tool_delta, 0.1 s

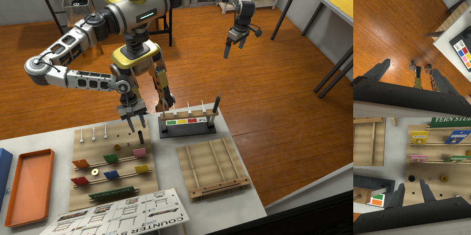R -148 768 470, 19 91 -37, -89 0 -46, 40. L 306 644 854, 0 100 0, -74 0 -67, 110. Base. Camera 898, 2 83 56, 100 -3 0

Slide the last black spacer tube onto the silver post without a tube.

R500503507500500500500 L500500500 B500500500
